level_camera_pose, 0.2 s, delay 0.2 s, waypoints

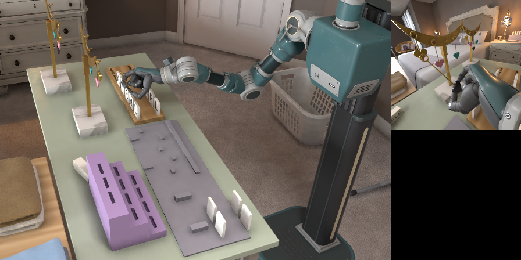R -192 854 1383, -64 64 -42, -70 -25 67, 18, tips 17 24 106, 17 70 107, 7 45 63, -10 42 56, -22 42 51. Base. Camera 1786, 3 59 81, 100 -5 0
R452713596436564458430475567018t500500500i500500500m500500500r500500500l500500500 B500500500

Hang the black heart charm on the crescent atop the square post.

R433712602416537460454492588003t500507499i501492498m500499501r500499501 B501499500
